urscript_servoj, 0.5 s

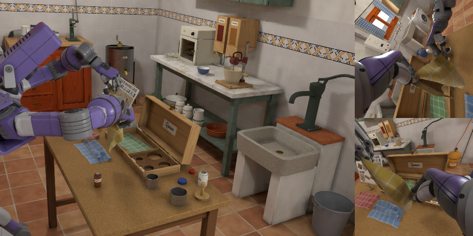R joints 143 59 -113 113 99 -34 64, 524 -90 261, -11 67 -73, 99 9 -8, 0, tips 15 41 125, 22 49 125, 3 46 124, -13 47 122. L joints 125 32 -63 105 72 -82 15, 543 27 371, 34 11 -93, -61 78 -13, 0, tips 15 -41 125, 21 -49 125, 6 -47 126, -13 -47 122. Torso joints 411. Base. Camera -39 -1528 877, 48 80 -35, 87 -49 8
servoj([2.5009, 1.0315, -1.9664, 1.9747, 1.7346, -0.5884, 1.1118]) # right
rq_move(255) # right
set_thumb([0.015, 0.041, 0.125]) # right
set_index([0.022, 0.049, 0.125]) # right
set_middle([0.003, 0.046, 0.124]) # right
set_ring([-0.013, 0.047, 0.122]) # right
servoj([2.1874, 0.5593, -1.0995, 1.8268, 1.2562, -1.4355, 0.2542]) # left
rq_move(255) # left
set_thumb([0.015, -0.041, 0.125]) # left
set_index([0.021, -0.049, 0.125]) # left
set_middle([0.006, -0.047, 0.126]) # left
set_ring([-0.013, -0.047, 0.122]) # left
set_torso([0.411])
set_base([0.000, 0.000, 0.0000])

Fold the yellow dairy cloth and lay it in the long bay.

servoj([2.6054, 0.9634, -1.9846, 1.9702, 1.6552, -0.7293, 1.1858]) # right
set_thumb([0.020, 0.075, 0.108]) # right
set_index([0.018, 0.028, 0.115]) # right
set_middle([0.005, 0.038, 0.120]) # right
servoj([2.1985, 0.5861, -1.1191, 1.8505, 1.2228, -1.5060, 0.4739]) # left
set_thumb([0.019, -0.074, 0.107]) # left
set_index([0.019, -0.029, 0.115]) # left
set_middle([0.005, -0.037, 0.120]) # left
set_torso([0.412])
